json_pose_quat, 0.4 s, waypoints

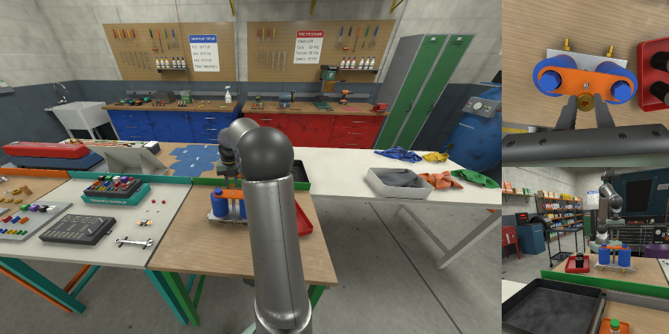R 538 -142 222, 0 0 -100, -41 -91 0, 25. Base. Camera 7 102 694, 70 -46 -55, -54 -84 0
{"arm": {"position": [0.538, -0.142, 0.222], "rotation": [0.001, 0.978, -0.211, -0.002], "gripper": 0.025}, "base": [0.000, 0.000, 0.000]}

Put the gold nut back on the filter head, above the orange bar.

{"arm": {"position": [0.544, -0.148, 0.209], "rotation": [-0.001, 0.995, -0.099, -0.001], "gripper": 0.001}}
